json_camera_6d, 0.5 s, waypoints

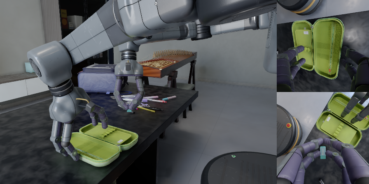R -35 54 775, 1 100 -5, -100 1 -3, 0, tips 23 -7 175, 22 9 176, -22 17 176, -22 -17 176. L -165 142 627, 19 82 54, -50 56 -67, 115, tips 22 67 176, 22 -67 176, -22 -67 176, -22 67 176. Camera 356, 0 -97 -26
{"right": {"position": [-0.035, 0.054, 0.775], "rotation": [0.033, -0.054, -0.998, -0.999, 0.007, -0.033], "gripper": 0.000, "thumb": [0.023, -0.007, 0.175], "index": [0.022, 0.009, 0.176], "middle": [-0.022, 0.017, 0.176], "ring": [-0.022, -0.017, 0.176]}, "left": {"position": [-0.165, 0.142, 0.627], "rotation": [0.846, 0.139, -0.515, -0.497, 0.556, -0.666], "gripper": 0.115, "thumb": [0.022, 0.067, 0.176], "index": [0.022, -0.067, 0.176], "middle": [-0.022, -0.067, 0.176], "ring": [-0.022, 0.067, 0.176]}}

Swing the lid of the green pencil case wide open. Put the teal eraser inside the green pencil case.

{"right": {"position": [-0.035, 0.054, 0.774], "rotation": [0.033, -0.054, -0.998, -0.999, 0.007, -0.033], "gripper": 0.000, "thumb": [0.023, -0.004, 0.174], "index": [0.022, 0.005, 0.174], "middle": [-0.022, 0.011, 0.174], "ring": [-0.022, -0.011, 0.174]}, "left": {"position": [-0.191, 0.137, 0.583], "rotation": [0.847, 0.135, -0.515, -0.520, 0.419, -0.745], "gripper": 0.115, "thumb": [0.022, 0.067, 0.176], "index": [0.022, -0.067, 0.176], "middle": [-0.022, -0.068, 0.176], "ring": [-0.022, 0.067, 0.176]}}
